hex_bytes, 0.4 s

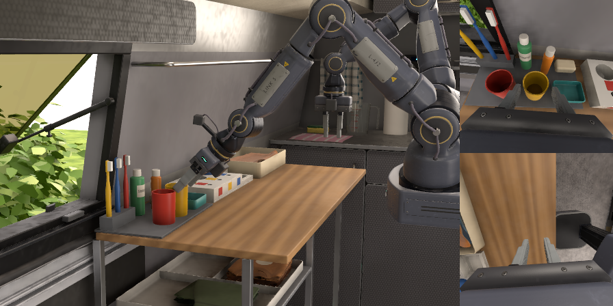R 329 257 1983, 0 100 0, 94 0 -35, 30. L -109 323 1516, -66 71 25, 35 0 94, 64. Base. Camera 1239, 0 16 99, 100 0 0

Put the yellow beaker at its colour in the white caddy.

800800800800800800B947FD80592D7FC7FF8056AA800800800
